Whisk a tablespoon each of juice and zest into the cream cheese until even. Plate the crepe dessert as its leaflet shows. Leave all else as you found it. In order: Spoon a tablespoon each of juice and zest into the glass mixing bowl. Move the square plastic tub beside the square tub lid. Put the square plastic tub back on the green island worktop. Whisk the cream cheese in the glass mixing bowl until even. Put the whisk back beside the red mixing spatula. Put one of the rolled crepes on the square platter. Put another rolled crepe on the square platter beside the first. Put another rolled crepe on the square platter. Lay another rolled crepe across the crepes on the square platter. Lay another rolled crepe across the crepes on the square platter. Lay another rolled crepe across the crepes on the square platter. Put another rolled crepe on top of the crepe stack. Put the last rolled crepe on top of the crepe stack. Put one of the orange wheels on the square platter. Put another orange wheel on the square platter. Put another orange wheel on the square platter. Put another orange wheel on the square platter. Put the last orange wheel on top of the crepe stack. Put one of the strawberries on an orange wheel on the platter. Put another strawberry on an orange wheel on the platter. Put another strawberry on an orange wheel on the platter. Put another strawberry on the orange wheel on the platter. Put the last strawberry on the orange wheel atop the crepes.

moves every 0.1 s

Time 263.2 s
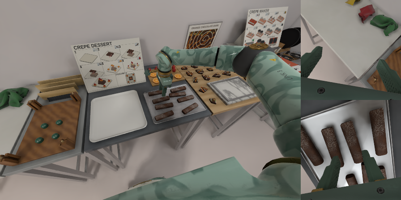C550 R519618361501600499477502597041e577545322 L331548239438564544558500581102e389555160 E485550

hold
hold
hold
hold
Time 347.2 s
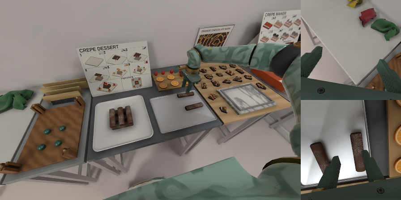C550 R555618368500600500473500596041e598540314 L331548239438564545558500581102e389556161 E485550

hold
hold
hold
hold
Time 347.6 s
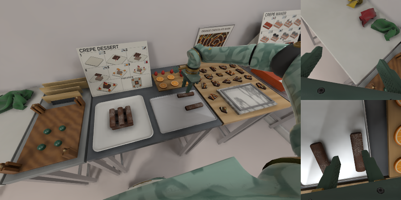C550 R555618368500600500473500596041e598540314 L331548239438564545558500581102e389556161 E485550

hold
hold
hold
hold
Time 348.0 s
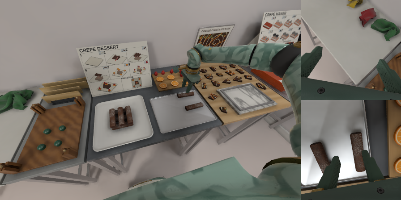C550 R555618368500600500473500596041e598540314 L331548239438564545558500581102e389556161 E485550

hold
hold
hold
hold
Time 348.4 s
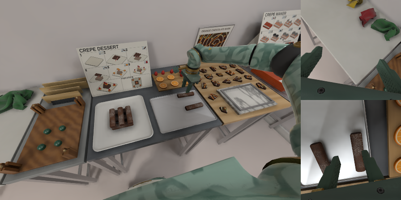C550 R555618368500600500473500596041e598540314 L331548239438564545558500581102e389556161 E485550

hold
hold
hold
hold
